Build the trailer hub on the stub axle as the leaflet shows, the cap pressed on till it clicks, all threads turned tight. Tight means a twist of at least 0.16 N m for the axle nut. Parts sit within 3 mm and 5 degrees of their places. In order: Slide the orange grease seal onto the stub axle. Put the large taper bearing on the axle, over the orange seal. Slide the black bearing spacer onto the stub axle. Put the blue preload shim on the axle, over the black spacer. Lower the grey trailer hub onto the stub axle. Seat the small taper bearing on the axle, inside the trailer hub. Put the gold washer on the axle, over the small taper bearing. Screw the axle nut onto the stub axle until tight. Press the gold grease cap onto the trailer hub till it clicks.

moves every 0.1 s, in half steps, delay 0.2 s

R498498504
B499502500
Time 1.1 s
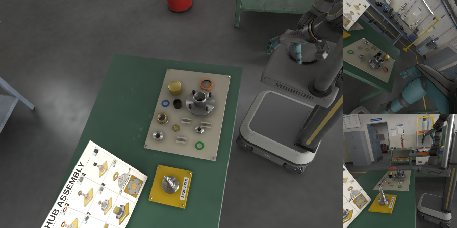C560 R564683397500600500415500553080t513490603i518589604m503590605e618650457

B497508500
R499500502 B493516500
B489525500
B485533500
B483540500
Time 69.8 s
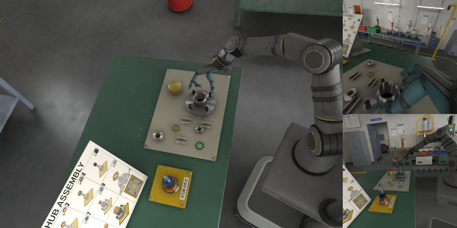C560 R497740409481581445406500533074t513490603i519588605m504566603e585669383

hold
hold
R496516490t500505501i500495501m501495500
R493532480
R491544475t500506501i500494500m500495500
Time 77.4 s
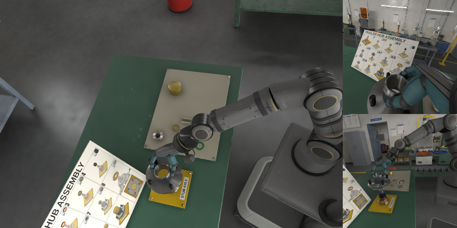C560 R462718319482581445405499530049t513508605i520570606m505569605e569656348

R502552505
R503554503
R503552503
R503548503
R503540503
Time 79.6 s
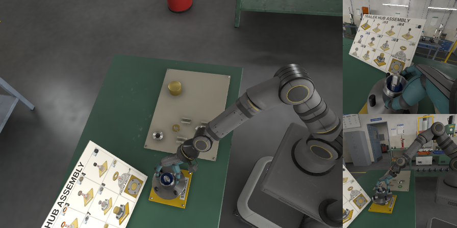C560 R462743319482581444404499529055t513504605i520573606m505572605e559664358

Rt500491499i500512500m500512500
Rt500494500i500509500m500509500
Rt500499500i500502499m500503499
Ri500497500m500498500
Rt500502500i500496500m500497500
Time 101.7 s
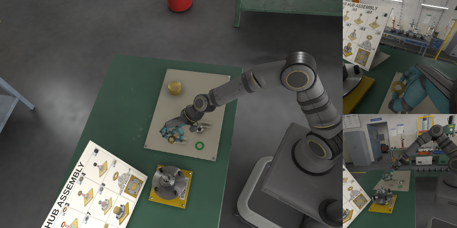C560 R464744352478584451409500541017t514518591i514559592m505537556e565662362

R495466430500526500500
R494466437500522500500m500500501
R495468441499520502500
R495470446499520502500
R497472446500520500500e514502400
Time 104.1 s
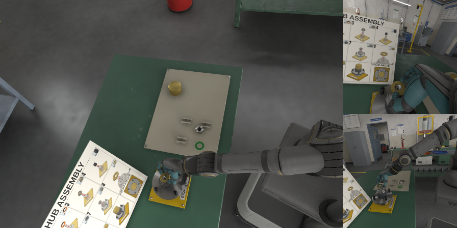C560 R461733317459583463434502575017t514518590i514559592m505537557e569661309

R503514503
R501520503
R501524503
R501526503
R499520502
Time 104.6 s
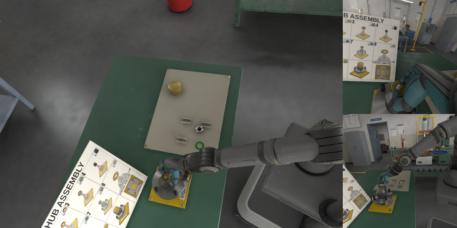C560 R461736317460582458432504573017t514518590i514559592m505537557e568660313

hold
hold
hold
Rt500501500
Ri500499500
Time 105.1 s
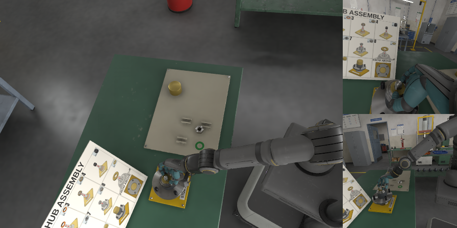C560 R461738317460582458432504573017t514518590i514559591m505537557e566661313

Rt500499500i500501500
R501500503i500502500
Rt500497499i500503500
Rt499497500i499503500
Rt499494500i499507500m500500501
Rt499496500i499508500m500500503
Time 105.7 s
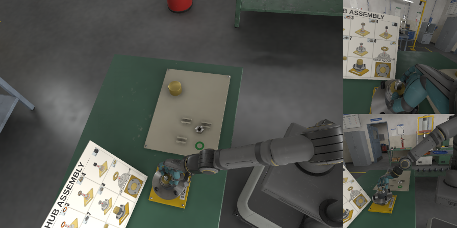C560 R461738317460582458432504573021t514515590i514561591m505537557e566661313

Ri499507500m500500504
Ri500502500
Rm500500502
hold
Ri500499500m500500501
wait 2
R499500502503500499500t500505500i500495500
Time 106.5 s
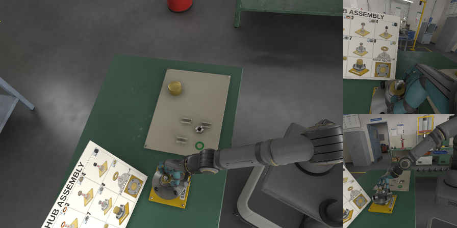C560 R461738317460582458432504573028t513511590i513567591m505537562e566661313

R499500502506500501500t501511500i501490500
R498498499508500501500t500502500i500499500
R499498497508500501500t500502499i500498499m500500498
R498498499506500501500m500500497
Rt500502499i500497499
Rt501503500i501497500m500500497
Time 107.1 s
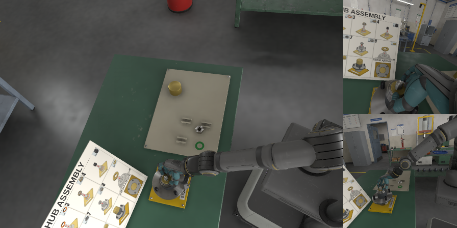C560 R461738317460584462432501573019t513517590i514562590m505537560e567662310

Rt501503500i500497500
Rt501503500m500500497
Rt501504500i500497500
Rm500500497
Rt500505499
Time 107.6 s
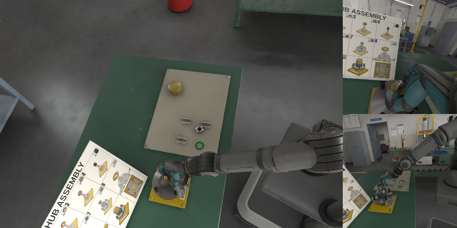C560 R461738317460584463432500573017t514518590i514559591m505537556e567662309

Rm500501499
hold
hold
R501502503500494500500
R499502502500490500500
R498502504500488500500
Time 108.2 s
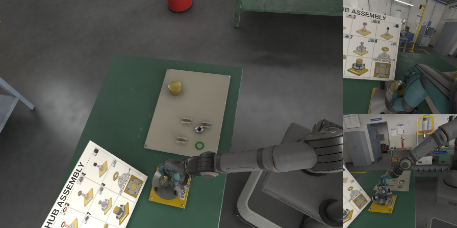C560 R461738317460584463432500573017t513518591i514559591m505538555e567662310

R498500504500488500500
hold
hold
hold
hold
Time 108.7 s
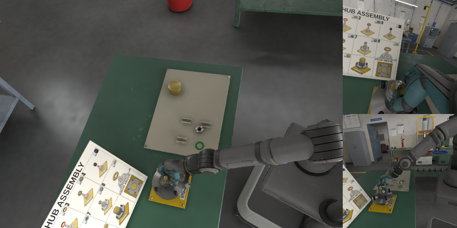C560 R461738317463584460427500568017t514518591i514559591m505538555e566660315

Rt500503499
Rt500501500i500499500
Rt500499500i500501500
Rt500498500i500502500
Ri500503500
Rt499497500i499503500
Rt499495500i499506500m500500501
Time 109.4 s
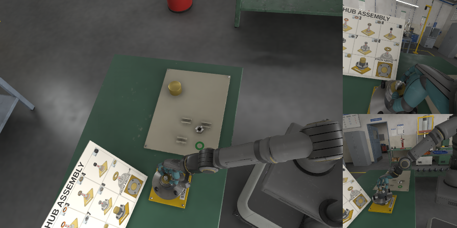C560 R461738317463584460427500568020t514517591i514561591m505538555e566660315

Rt498495500m500499504
Rt498496500m500499506
Rm500500505
Rt501499500m500500504
Rt501500500
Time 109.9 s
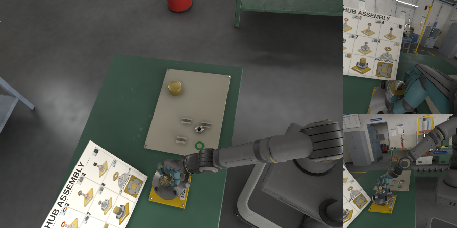C560 R461738317463584460427500568028t512511591i513567591m505537560e566660315

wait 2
Rt501506499i501495500
Rt501511499i501490500
Rt500503500i500498500
Rt500503499i500499499m500500497
hold
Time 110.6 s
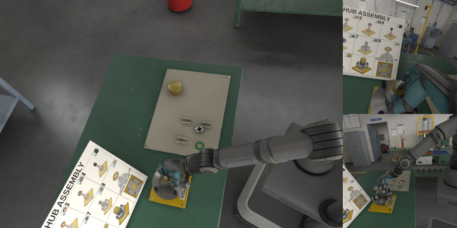C560 R461738317463584460427500568023t513514591i514563592m505537562e566660315

Rt500505499i500498499
Ri500498500m500500497
hold
R498500504t501505499m500500497
Rm500500497
R498500504
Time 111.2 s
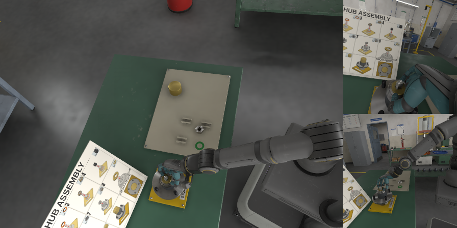C560 R461738317463584460427500568021t513515591i514560591m505537557e566660315

Rm500501498
Rt500504499i500497499
Ri500497500
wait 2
R501500503500496500500
R501500503500490500500
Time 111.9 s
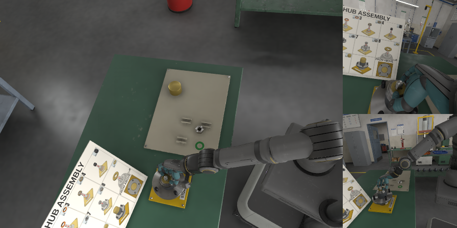C560 R461738317463584460427500568017t514518590i514559591m505538554e566660315

R501500503500486500500
R498500504500486500500
R498500504500490500500
hold
hold
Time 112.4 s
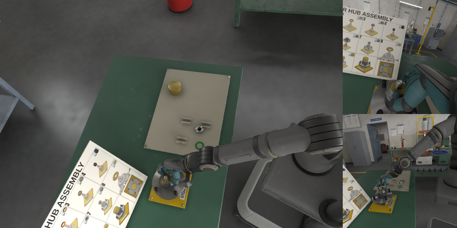C560 R461738317465584458423500563017t514518590i514559591m505538554e565659321

hold
hold
R499500502t500503499
Rt500501500i500499500
Rt500499500i500501500
Rt500498500i500502500
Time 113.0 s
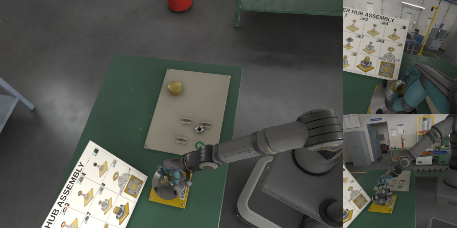C560 R461738317466584458422500562017t514518590i514559591m505538554e565658322

Rt500497500i500503500
Rt499497500i499503500
Rt499494500i499507500m500499502
Rt498495500i499507500m500499504
Rm500500505
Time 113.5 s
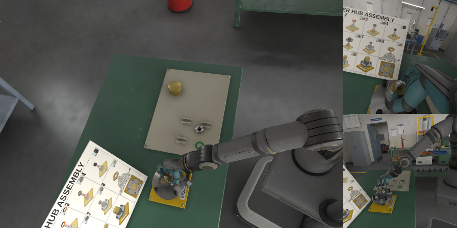C560 R461739317466584458422500562022t514515590i514562591m505538554e565658322

Rt500499500i500501500m500500505
Rm500500504
Rm500500503
Ri500499500
Rm500500501
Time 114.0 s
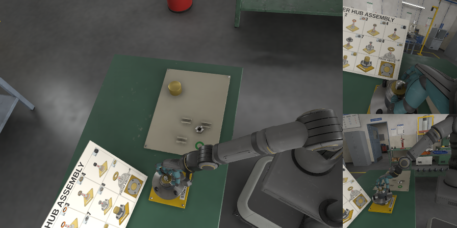C560 R461739317466584458422500562028t513511590i513568591m505537562e565658322

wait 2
Rt500504500i500496500
Rt501509500i501491500
Rt501506500i500499500
Rt500502499i500499499m500500498
Rt500502499i500498499m500500497
Rt500503499i500497499
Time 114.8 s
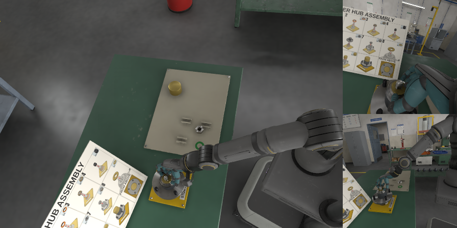C560 R461739317466584458422500562023t513514590i514563591m505537561e565658322

Rt500505499m500500497
hold
Rm500500497
hold
Rm500500497
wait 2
R498500504500504500500
R498498504500508500500
R498498504500512500500
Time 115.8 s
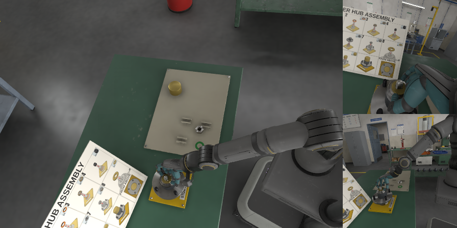C560 R461739317466584458422500562023t513514591i514563591m505537554e565659321

R499498502500512500500
hold
Rt501504499i500498500m500501500
Rt501505499i500498500
hold
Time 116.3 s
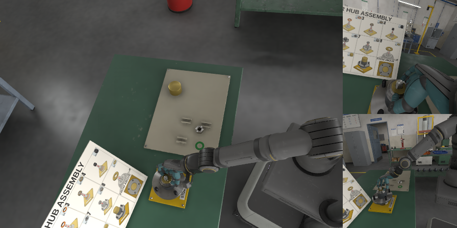C560 R461739317464584460425500567021t512515590i514561590m505537554e566660316

Rt502504499
R498500506
hold
Rt501504499
R499500502
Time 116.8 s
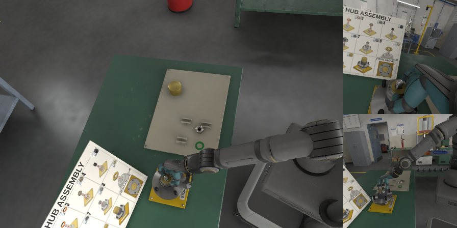C560 R461738317463584460426500567020t513516591i514560591m505538554e566660316

hold
hold
R498500504i500498500
hold
hold
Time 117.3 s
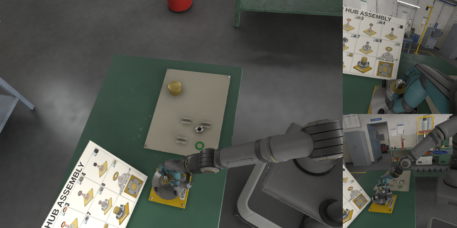C560 R461738317463584460426500567020t513516591i514560591m505538554e566660316

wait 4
Rt500502499
Rt500501500i500499500
Rt500499500i500501500
Rt500498500i500502500
Rt500497500i500503500
Rt500497500i500503500
Rt499497500i499505500m500499503
Rt500498499m500499504
Rm500499505
Rm500500504
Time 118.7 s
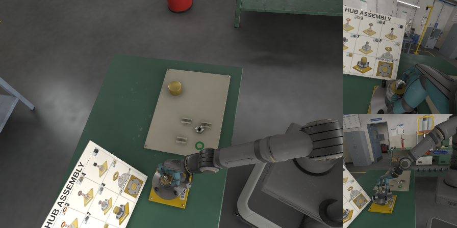C560 R461739317463584460426500567027t512512591i513565591m505537556e566660316

Rm500500504
hold
hold
hold
R510482513503500497500
R521468528507500494500
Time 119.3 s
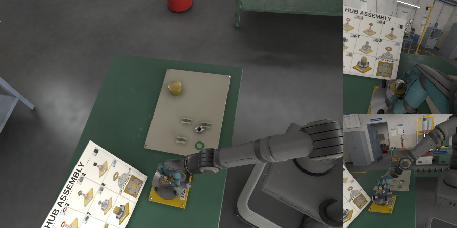C560 R461739317463584460426500567027t513512590i513567591m505537562e566660316

R535466556512500488500
R545478582515500485500
R552496603521498481500
R556510613522498479500
R559520616525498478500
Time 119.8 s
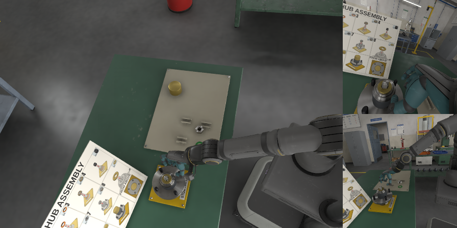C560 R468734328470589467426500567027t513512590i513567591m505537562e571656319

R558522618524500480500
R559524621525500478500
R559524621525500478500
R558526618525500478500
R557526616524500480500
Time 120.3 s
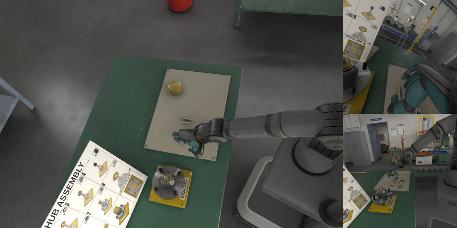C560 R480739351484597482425500566027t513512590i513567591m505537562e574654325

R553530610522500479500
R547536598521500481500
R533544571518500484500
R520548541
R510538517507500494500
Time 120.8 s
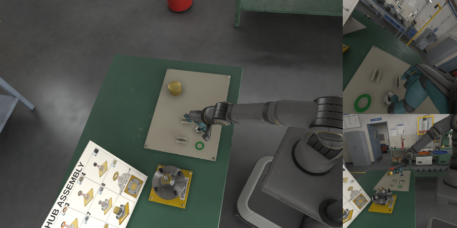C560 R491745372497600497425500566027t513512590i513567591m505537562e571655327

hold
hold
hold
R499500502
hold
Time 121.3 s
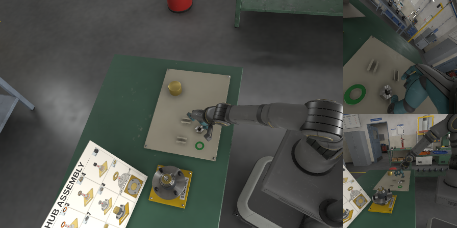C560 R492750374500600500425500566027t513512590i513567591m505537562e567656327

hold
Rt501499501i500501502
Rt501496507i499506508
Rt502489512i499514512
Rt502483511i500516510
Rt501484506i501512505
Rt499489502i501507501
Rt498495500
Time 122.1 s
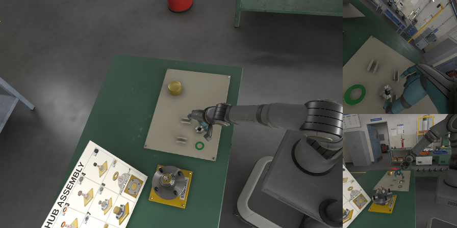C560 R492750374500600500425500566054t515495603i512586604m505537562e567656327

hold
hold
R500518500t499506501i500495501
R500536500t499512501i500489501
R500546500t500512500i500488500
R502544501t500511500i500492499
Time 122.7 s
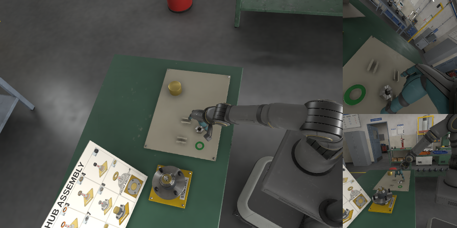C560 R492751374500600500425500566054t513494604i513583606m505537562e566657327

R502536501t500510500i500492499
R502530501t500505500i500497500
Rt500508500i500494500m500500498
Rt500503500i500498500m500500501
Ri500496500m500500501
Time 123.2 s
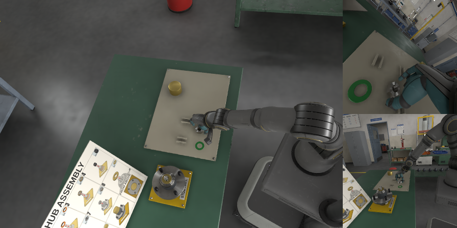C560 R492759374500600500425500566032t513509605i513570605m505537562e561659327

Rt500505499i500492499m500500498
Rt500499500i500501500m501500500
R499500502i500503500m500500501
Rt500504500i500496500
Rt500511500i500488500
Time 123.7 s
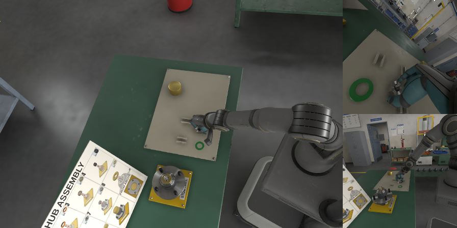C560 R492760374500600500425500566025t513513604i513565605m506536562e561659327

Rt500503500i500497500m500500499
Rt500507499i500494499m500500498
Rt501510498i501491498m500500497
Rt501511498i501490498m500500497
Rt500511498m500500497
Ri501491498m500500497
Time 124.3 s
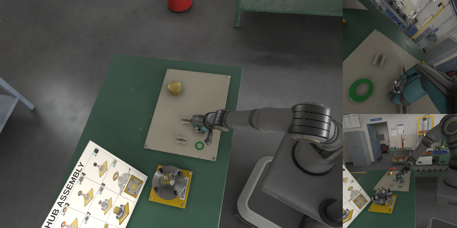C560 R492760374500600500425500566015t513520604i513558605m505537560e561659327

hold
Rm500500497
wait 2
R501490503500498500500t501511498m500500498
R501478503500496500500
R500460500500488500500
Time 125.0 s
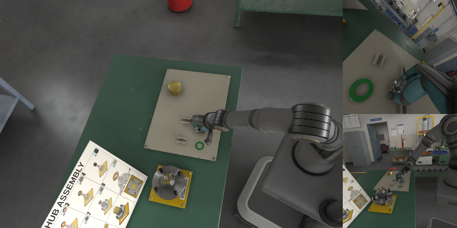C560 R492760374500600500425500566015t513520604i513558605m505537555e561659327

R497446497500480500500i501490498m500501499
R486442477500468500500
R476444455500460500500
R465448435500452500500
R459452424500450500500
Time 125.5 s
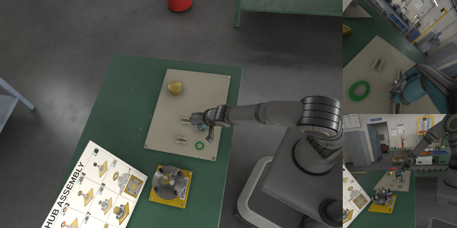C560 R491752372500600500418500557015t513521605i512558605m505538553e569655332

R456454418500448500500
R455456416498448499500
R455456416497448501500
R455456416497448501500
R455458416499448502500
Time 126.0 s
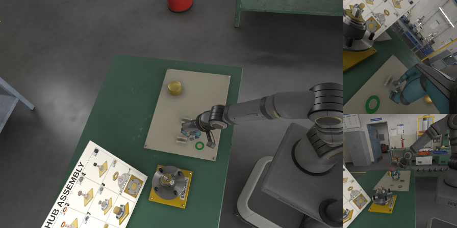C560 R483743357500600500403500525015t513521605i512558605m505538553e572653337

R455458416500448500500
R455458416500448500500
R455456416498448499500t500510497i502489497
R455458416497448501500
R455458416497448501500
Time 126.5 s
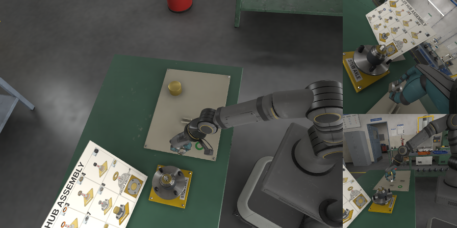C560 R474735340500600500400500490015t513521605i512558605m505538553e569655338

R456462418497450501500
R459468424499454502500
R465484433499462502500e456524490
R472502444500470500500
R483508464500482500500
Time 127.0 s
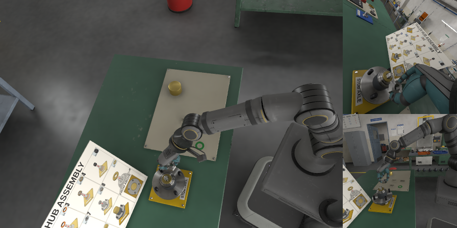C560 R465727323500600500410500457015t512520604i513558605m505538553e561658338

hold
R497502497
hold
hold
hold
